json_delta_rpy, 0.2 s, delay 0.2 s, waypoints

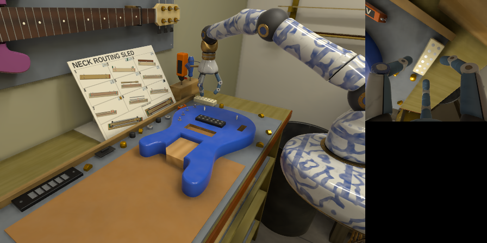R 648 -200 74, -1 0 -100, 2 -100 0, 65, tips 0 -40 147, 35 20 147, -36 20 147. Base. Camera 135 755 459, 50 -74 -45, -82 -57 3

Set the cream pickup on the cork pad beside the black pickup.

{"arm": {"position": {"x": 2.6, "y": -2.4, "z": -10.6}, "rotation": {"roll": 1.5, "pitch": -0.8, "yaw": -0.3}, "thumb": {"thumb_x": 0.0, "thumb_y": -0.6, "thumb_z": -0.2}, "index": {"index_x": 0.0, "index_y": -0.1, "index_z": 0.1}, "middle": {"middle_x": -0.3, "middle_y": -0.1, "middle_z": -0.3}}, "base": {"forward": 0.0, "left": -0.2, "turn_left": 0.0}}
